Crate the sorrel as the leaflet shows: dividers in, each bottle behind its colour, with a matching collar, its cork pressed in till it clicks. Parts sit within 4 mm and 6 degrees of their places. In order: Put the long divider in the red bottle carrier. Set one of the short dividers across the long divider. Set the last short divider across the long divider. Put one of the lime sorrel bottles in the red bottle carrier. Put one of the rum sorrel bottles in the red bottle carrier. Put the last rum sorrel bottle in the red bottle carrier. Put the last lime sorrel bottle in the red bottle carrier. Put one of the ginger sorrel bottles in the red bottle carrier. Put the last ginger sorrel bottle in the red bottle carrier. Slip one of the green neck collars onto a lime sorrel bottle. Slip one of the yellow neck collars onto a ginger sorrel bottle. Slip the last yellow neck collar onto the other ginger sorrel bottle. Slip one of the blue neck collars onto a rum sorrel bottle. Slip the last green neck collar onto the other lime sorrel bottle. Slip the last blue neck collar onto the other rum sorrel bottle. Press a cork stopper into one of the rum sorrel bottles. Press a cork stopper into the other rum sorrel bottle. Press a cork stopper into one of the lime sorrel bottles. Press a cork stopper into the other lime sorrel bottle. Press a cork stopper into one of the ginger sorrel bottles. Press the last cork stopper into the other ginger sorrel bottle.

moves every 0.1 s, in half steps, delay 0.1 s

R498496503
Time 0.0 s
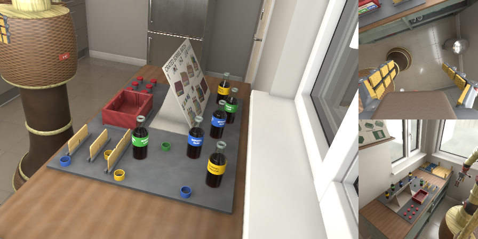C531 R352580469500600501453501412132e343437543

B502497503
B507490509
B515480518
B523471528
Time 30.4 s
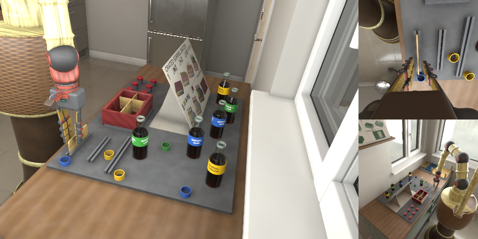C531 R424642443500600500597500477026e406472468

hold
R496496502
hold
hold
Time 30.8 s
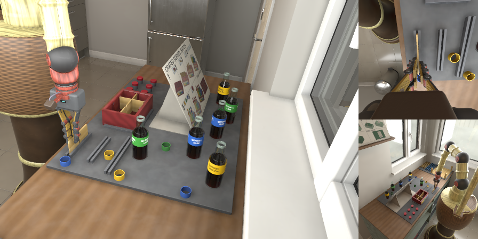C531 R423642443500600500597500477004e406472468

hold
hold
R499478502
R500458504500502500500
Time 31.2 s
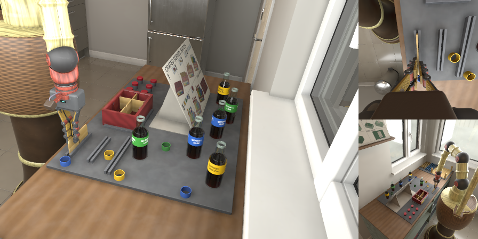C531 R423642443500600500597500477003e406472468

R505446515500512500500
R511448528502524501500
R519452538500532500500
R523456545500536500500
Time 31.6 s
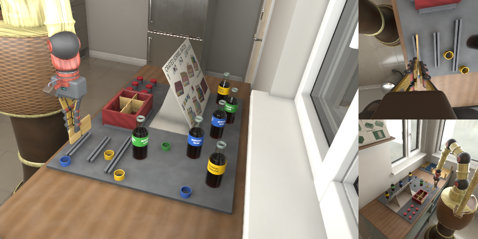C531 R425632447499600500594501465003e404464473

R525462547501538498500
R522464547503538499500
R521468546503538499500
R522468544501536498500
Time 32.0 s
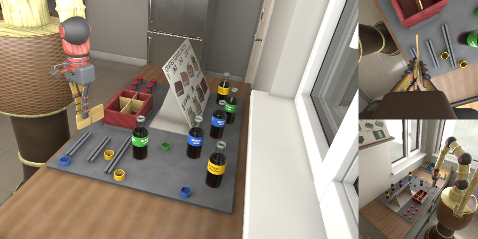C531 R431623458499600500578500438003e406456484

R519472545501536498500
R520472543503538499500
R521474546502538501500
R523474545500538500500
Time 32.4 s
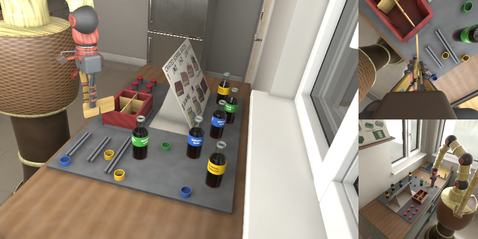C531 R436618467499600500558500419003e407451492

R521478546501538498500
R519480548501538498500
R521482549503536499500
R523484550503536499500
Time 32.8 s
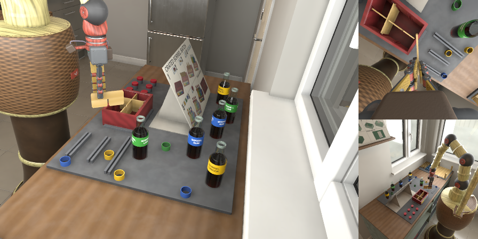C531 R440614476499600500536500407003e407449498

R523490550501538498500
R523494553501538498500
R524498555503538499500
R524504555503538499500
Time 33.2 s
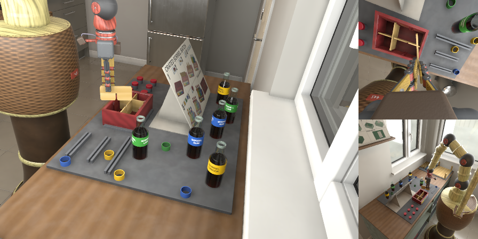C531 R446613486500600500509500400003e410447505

R526514557501536498500
R525520554501534498500
R518526540501528498500
R508528521503518499500
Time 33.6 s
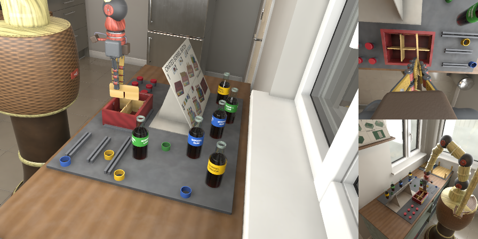C531 R451617498499600500483499401003e415449511

R500520507503508499500
hold
hold
hold
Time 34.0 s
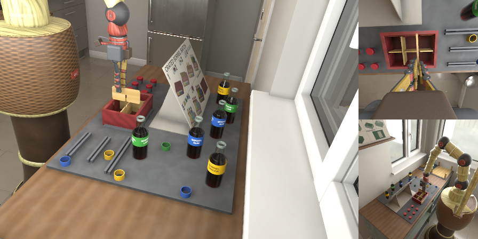C531 R452620500499600501477501403003e419452511

hold
hold
R499498497
hold
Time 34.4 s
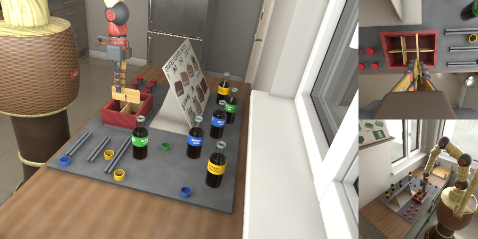C531 R452620500500600501477501403003e419452511

hold
hold
hold
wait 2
R498508499
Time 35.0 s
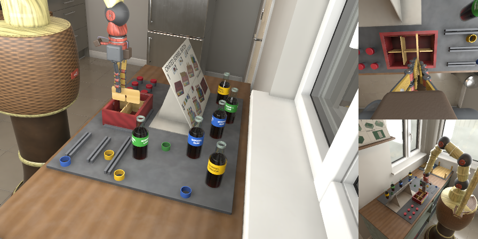C531 R452620499500600501477501403003e419452511

R498520499
R498528499498502499500
R500528500
R497530501500500500500
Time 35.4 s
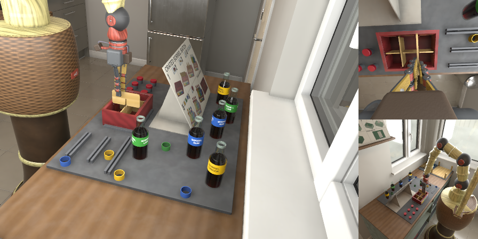C531 R452625499499600500477500403003e422456510

R497530501
R497530501
R498528499
R498530499
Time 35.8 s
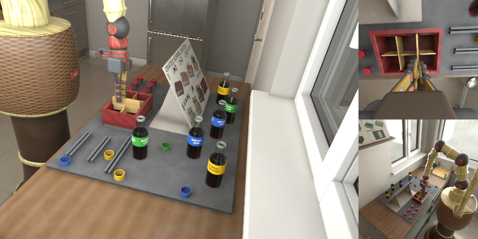C531 R452633499499600500477500403003e426461509

R498530499
R497524501
R497516501
R497508501
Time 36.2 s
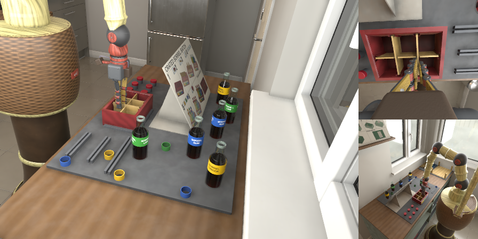C531 R452639499499600500477500403003e430468507

hold
hold
R498498499500500500512
hold
hold
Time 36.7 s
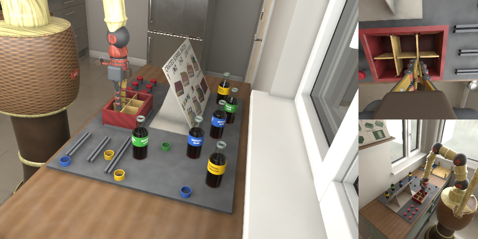C531 R452640499499600500477500403003e431468507

hold
hold
hold
hold
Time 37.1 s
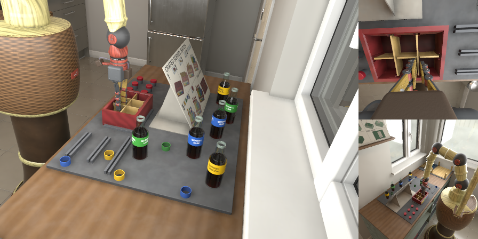C531 R452640499499600501477500403017e431468507

hold
R497486501
R497464501
R500450496498500499530
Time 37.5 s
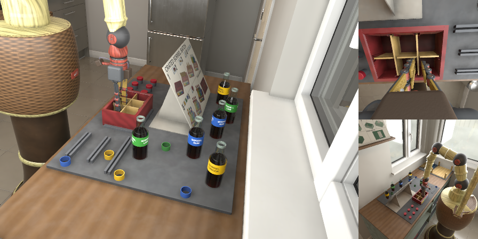C531 R452639499499600500477500403018e430468507

R502448489
R511450471
R524448447
R533448426502500501500
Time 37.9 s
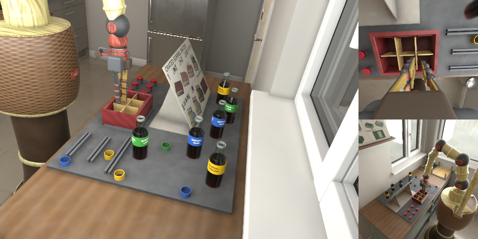C531 R453629496500600500477499403021e424459508

R537446415
R539446411
R539448411
R538448413
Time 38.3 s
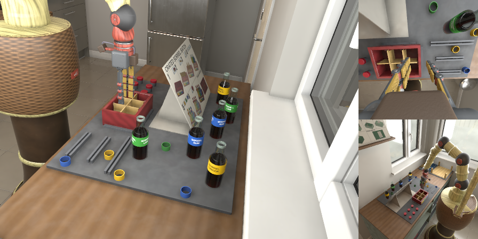C531 R462616477500600501477501403048e419454499

R538450413
R539450411
R541454410
R541468412
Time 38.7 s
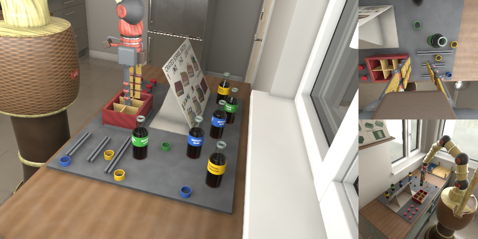C531 R470608460499600501477501403048e418454494

R541488420
R532508438
R517522466
R505522492
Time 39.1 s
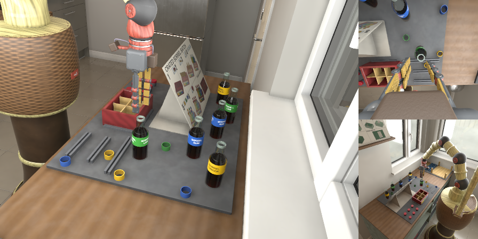C531 R479606441499600501477501403048e422460484

R499510502
hold
hold
hold
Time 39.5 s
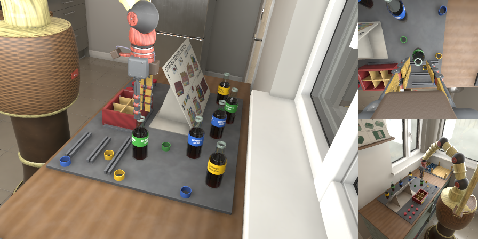C531 R480608441499600501477500403048e423461484

hold
hold
R500494504
hold
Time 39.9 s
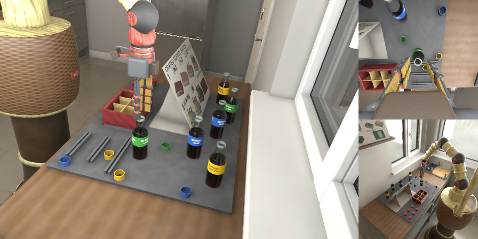C531 R480608441499600501477500403048e423462484

hold
hold
R498506503
R498518503
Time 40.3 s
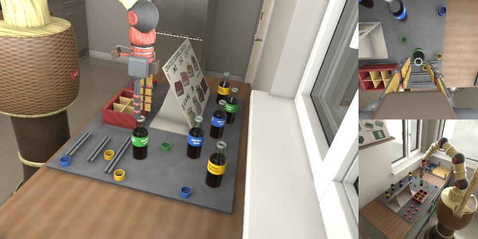C531 R480609441499600500477500403048e423462484

R498526503
R497526501500500500460
R496520502500500500460
R498512503498500499460
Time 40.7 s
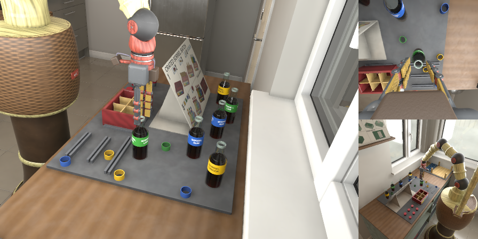C531 R480614441499600501477500403048e425465483

R498504503
hold
R496496502500500500460
R499496502500500500464
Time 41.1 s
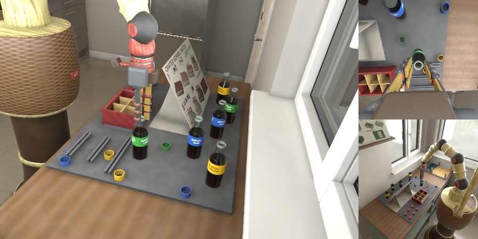C531 R480616441499600500477500403028e425466482

R499496502
hold
hold
hold
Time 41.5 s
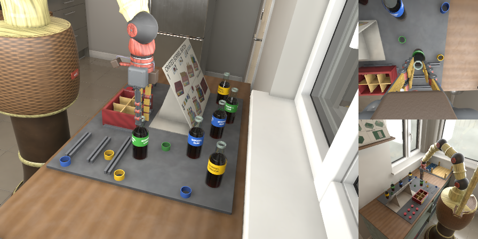C531 R480616441499600500477500403025e425466482

hold
hold
hold
R498496503
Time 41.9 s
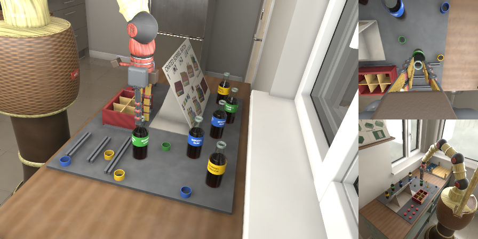C531 R480616441499600500477500403025e425466482

hold
hold
R497480505
R494464510
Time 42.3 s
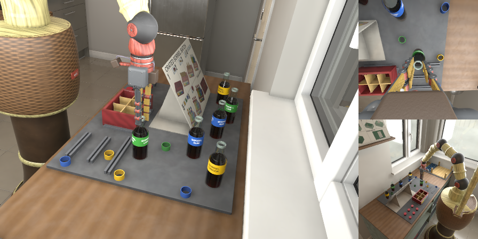C531 R480616441499600500477500403025e425466483

R487448527
R476440549
R468436570
R464436579
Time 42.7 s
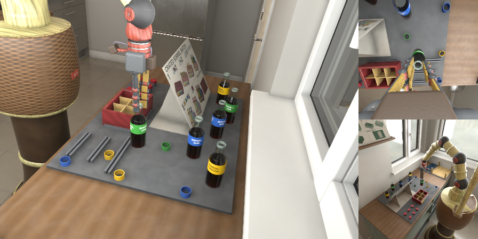C531 R476606448500600500477499403025e421458488

R463440585
R463444585
R463450588
R461454591
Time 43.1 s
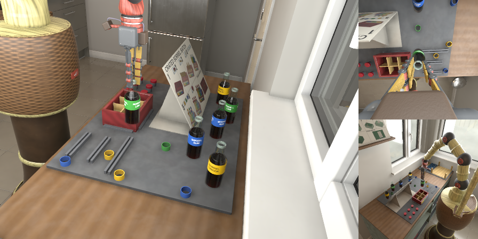C531 R469594466500600499477499403025e412445500

R461464596
R461472599
R461484599
R461496599
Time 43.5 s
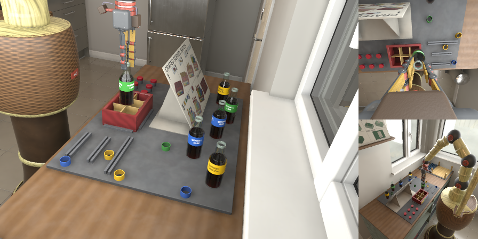C531 R461588487500600499477499403025e402437513

R463508592
R469514580
R479520553
R487522527
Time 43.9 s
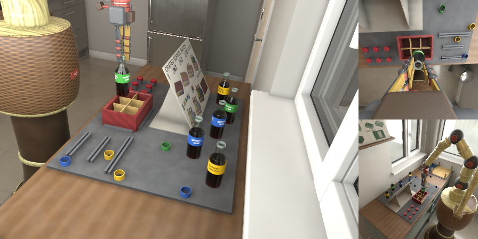C531 R454590505500600499477499403025e397434522

R496512507503500499500
hold
hold
hold
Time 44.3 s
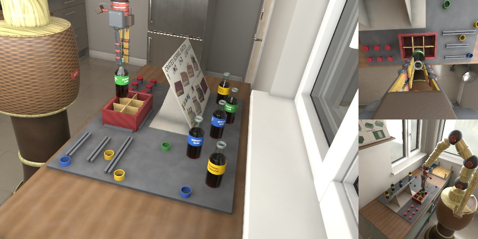C531 R453593507500600500477500403025e399435522

hold
hold
hold
R499496497
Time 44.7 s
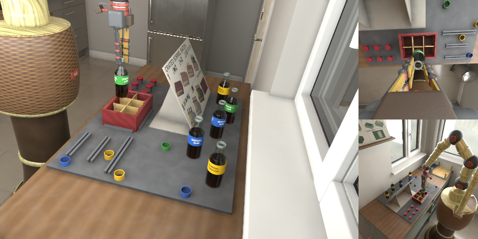C531 R453593507500600500477500403025e399435522

hold
R497496498
hold
hold
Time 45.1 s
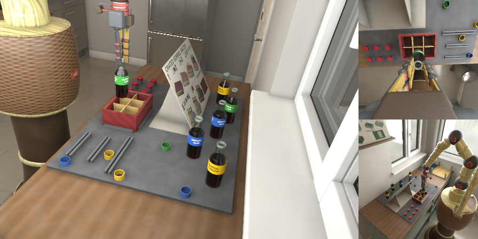C531 R453593507500600500477500403025e399435522

R498510499
R497528498
R497544498
R498552499
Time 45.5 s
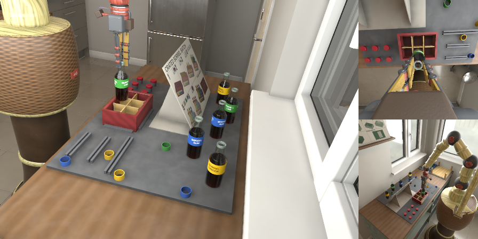C531 R453598507499600500477500403025e402437521

R496558500
R496554500
R496540500
R497524501
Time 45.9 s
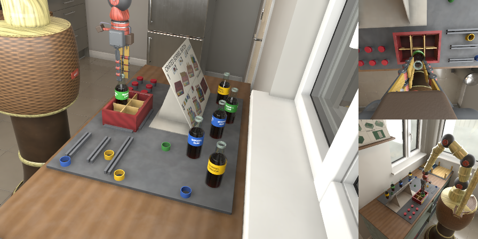C531 R453612507499600500477500403025e413446518

R498508499
hold
hold
R498496499
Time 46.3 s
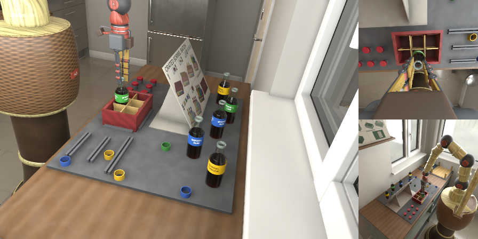C531 R453613507500600500477500403025e414447518

hold
hold
hold
hold
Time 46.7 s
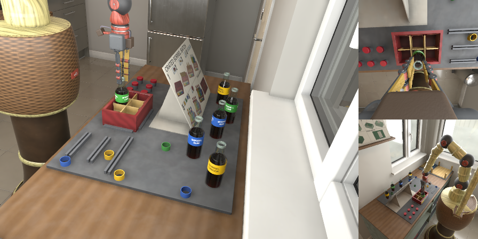C531 R453613507500600500477500403025e414447518

hold
R498494499
hold
R498498499500500500519
